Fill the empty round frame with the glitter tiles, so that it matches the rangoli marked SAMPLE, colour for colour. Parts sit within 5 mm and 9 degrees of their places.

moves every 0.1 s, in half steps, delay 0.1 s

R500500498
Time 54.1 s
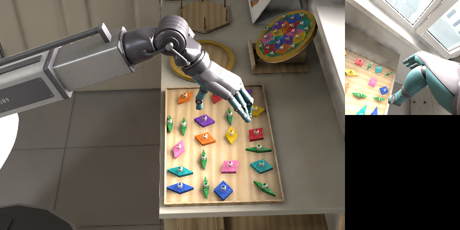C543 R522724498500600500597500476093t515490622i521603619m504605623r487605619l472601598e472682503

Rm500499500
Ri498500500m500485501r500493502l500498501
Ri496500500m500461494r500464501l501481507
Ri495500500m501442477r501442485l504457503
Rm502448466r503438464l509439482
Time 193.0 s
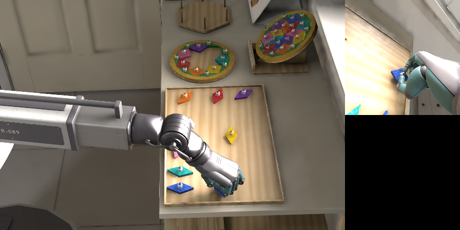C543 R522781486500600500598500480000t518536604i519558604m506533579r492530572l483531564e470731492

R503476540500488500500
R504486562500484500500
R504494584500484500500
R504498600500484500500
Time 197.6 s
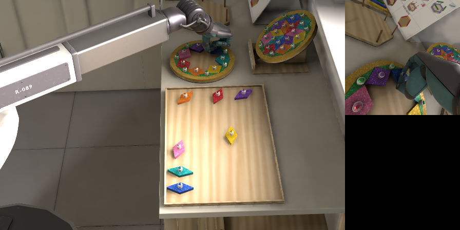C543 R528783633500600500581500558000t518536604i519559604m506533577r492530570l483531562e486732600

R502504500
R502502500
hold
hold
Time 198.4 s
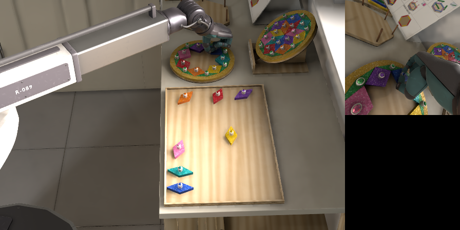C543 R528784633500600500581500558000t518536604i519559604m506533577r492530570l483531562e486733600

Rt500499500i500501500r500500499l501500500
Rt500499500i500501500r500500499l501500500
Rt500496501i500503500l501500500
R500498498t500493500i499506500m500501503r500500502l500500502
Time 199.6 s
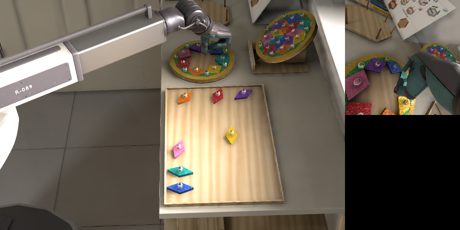C543 R525778622501600500577500564007t518529604i518566605m507536586r491531578l482532570e484727592

R473500385500488500500
R473500385500486500500
R475500387500486502500
R475500385498486502500
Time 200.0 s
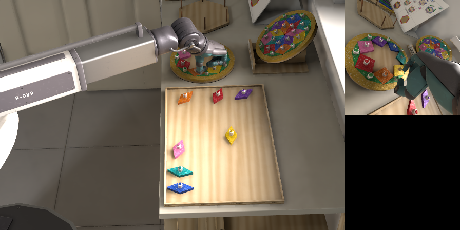C543 R519778599501600500571499571007t518529604i518566605m507536586r492531579l482532570e479727570

R475500385498486502500
R475500385500488500500
R475500385500488500500
R473500385498486502500
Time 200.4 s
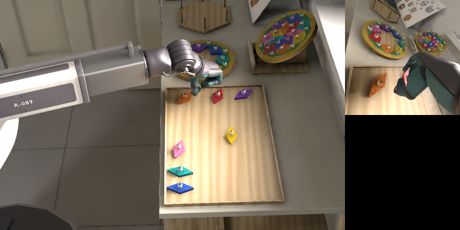C543 R513778575501600501564499577007t518529604i518566605m507536586r492531579l482532570e475727548

R475500385498486502500
R475500383500486502500
R475500385500488502500
R475500385498488502500
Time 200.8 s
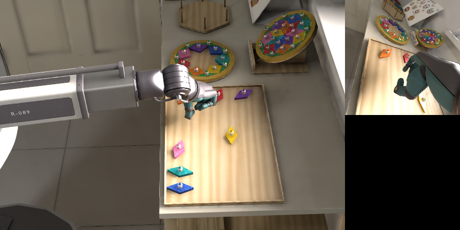C543 R507778551501600501556499583007t518529604i518566605m507536586r492531579l482532570e471727526

R475502385498486502500
R475500385498486502500
R475500383498486502500
R475502385498486502500
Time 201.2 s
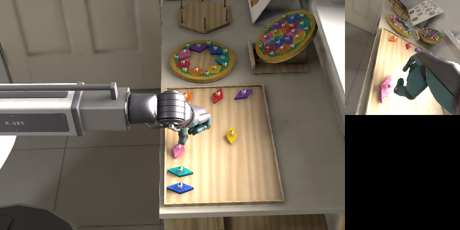C543 R501778527500600501547499588007t518529604i518566605m507536586r492531579l482532570e467727506

R477508397498488502500
R482512414498488500500
R488514438498490500500
R493512460498492502500
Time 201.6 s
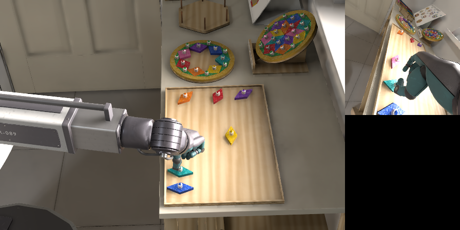C543 R497779508501600500539499592007t518529604i518566605m507536586r492531579l482532570e465728488

R498506482
hold
hold
R500500498
hold
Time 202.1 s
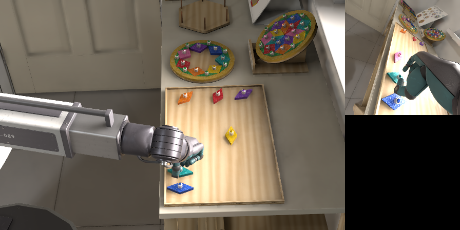C543 R496780504500600500537500593007t518529604i518566605m507536586r492531579l482532570e465729484

hold
R502502498
hold
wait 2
R500512500t500504500i500496499
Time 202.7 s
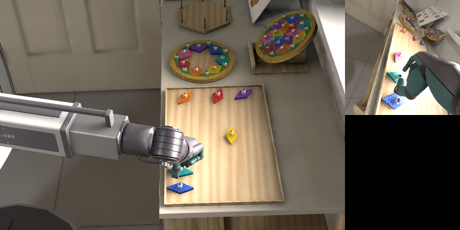C543 R496781504500600500537500593007t518529604i518566605m507536586r492531579l482532570e465730484

R500522500t500505500i500495499
R502520500
R502512498t500503500i501495499
R500508498i501495499
